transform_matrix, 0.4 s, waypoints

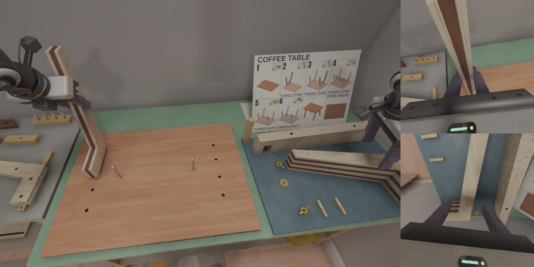R 462 -524 142, -3 -34 -94, 100 -9 0, 86. L 586 372 215, 57 5 -82, 10 -99 1, 30. Base. Head 0 50. Camera 147 0 595, 65 0 -76, 0 -100 0
right matrix: 0.089 0.996 -0.032 0.462 0.935 -0.094 -0.341 -0.524 -0.342 0.000 -0.940 0.142; gripper: 0.086
left matrix: 0.812 0.102 0.575 0.586 0.088 -0.995 0.052 0.372 0.577 0.008 -0.817 0.215; gripper: 0.030
base: 0.000 0.000 0.000
head: -0.001 0.868

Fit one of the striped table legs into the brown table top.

right matrix: 0.089 0.996 -0.032 0.462 0.936 -0.094 -0.340 -0.524 -0.342 0.000 -0.940 0.142
left matrix: 0.814 0.103 0.572 0.584 0.088 -0.995 0.053 0.373 0.575 0.007 -0.818 0.205; gripper: 0.000
head: -0.004 0.867
